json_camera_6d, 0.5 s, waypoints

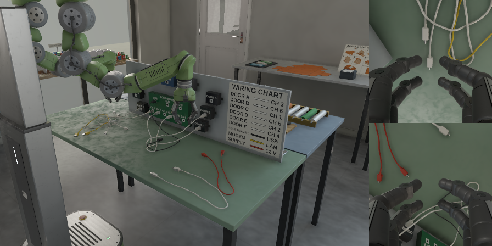R 0 -13 1313, 0 92 38, -100 3 -8, 24, tips 18 -20 147, 18 20 147, -18 20 147, -18 -20 146. L -444 -146 1880, 0 93 37, -91 15 -38, 24, tips 19 20 146, 18 -20 146, -18 -20 147, -18 20 146. Base. Camera 665, 0 -93 -37
{"right": {"position": [0.000, -0.013, 1.313], "rotation": [0.084, 0.379, -0.922, -0.996, 0.030, -0.078], "gripper": 0.024, "thumb": [0.018, -0.020, 0.147], "index": [0.018, 0.020, 0.147], "middle": [-0.018, 0.020, 0.147], "ring": [-0.018, -0.020, 0.146]}, "left": {"position": [-0.444, -0.146, 1.880], "rotation": [0.406, 0.337, -0.849, -0.914, 0.154, -0.376], "gripper": 0.024, "thumb": [0.019, 0.020, 0.146], "index": [0.018, -0.020, 0.146], "middle": [-0.018, -0.020, 0.147], "ring": [-0.018, 0.020, 0.146]}, "base": [0.000, 0.000, 0.000]}

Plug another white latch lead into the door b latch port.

{"right": {"position": [0.000, -0.012, 1.313], "rotation": [0.084, 0.379, -0.922, -0.996, 0.030, -0.078], "gripper": 0.024, "thumb": [0.018, -0.021, 0.147], "index": [0.018, 0.021, 0.147], "middle": [-0.018, 0.020, 0.147], "ring": [-0.018, -0.021, 0.146]}, "left": {"position": [-0.443, -0.141, 1.882], "rotation": [0.404, 0.342, -0.848, -0.915, 0.155, -0.373], "gripper": 0.025, "thumb": [0.019, 0.021, 0.146], "index": [0.018, -0.020, 0.146], "middle": [-0.018, -0.021, 0.146], "ring": [-0.018, 0.020, 0.146]}, "base": [0.000, -0.001, 0.000]}
